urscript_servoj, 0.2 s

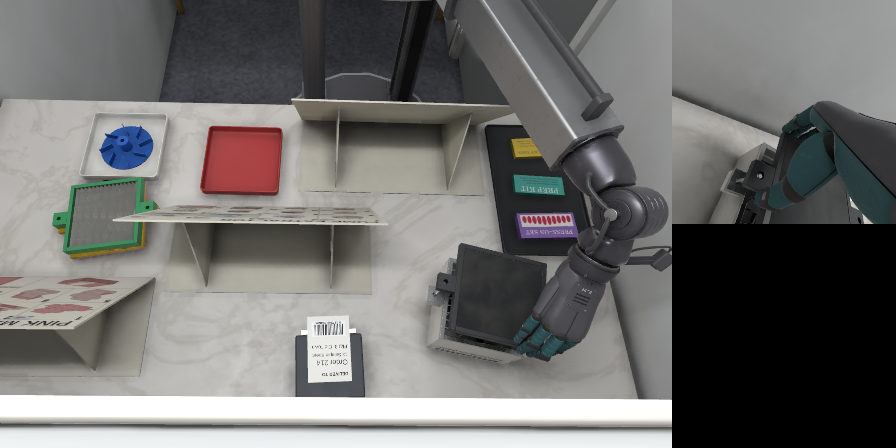R joints -17 92 310 -27 -66 44, 908 190 184, -3 -6 -100, 92 -38 0, 84, tips 16 -3 123, 22 94 122, 4 96 123, -13 99 120, -28 91 103. Torso joints 704. Base. Camera 1035 -166 902, -40 4 -92, 3 100 3
servoj([-0.2949, 1.5982, 0.310, -0.4794, -1.1497, 0.7623])
rq_move(26)
set_thumb([0.016, -0.003, 0.123])
set_index([0.022, 0.094, 0.122])
set_middle([0.004, 0.096, 0.123])
set_ring([-0.013, 0.099, 0.120])
set_little([-0.028, 0.091, 0.103])
set_torso([0.704])
set_base([0.000, 0.000, 0.0000])

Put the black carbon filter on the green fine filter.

servoj([-0.2947, 1.6052, 0.311, -0.4825, -1.1604, 0.7614])
rq_move(67)
set_thumb([0.020, 0.064, 0.100])
set_index([0.021, 0.060, 0.122])
set_middle([0.004, 0.070, 0.120])
set_ring([-0.012, 0.089, 0.122])
set_little([-0.028, 0.091, 0.104])
set_base([0.000, 0.000, -0.0003])
